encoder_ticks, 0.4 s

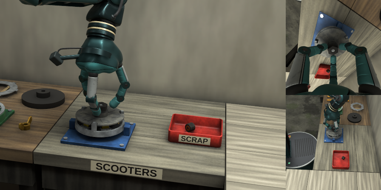R joints 54 44 38 -19 -108 -37, 347 -408 78, 14 -4 -99, 94 -32 14, 37, tips 0 -27 152, 23 13 152, -23 14 153. Torso joints 793. Base. Camera -639 -407 489, 93 -9 -37, -8 -100 5
2667,2551,2478,1837,819,1625,37,0,-27,152,23,13,152,-23,14,153,793,0,0,2048

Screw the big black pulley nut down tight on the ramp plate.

2644,2445,2684,1686,1005,1040,37,0,-27,152,22,13,152,-23,13,152,793,0,0,2048
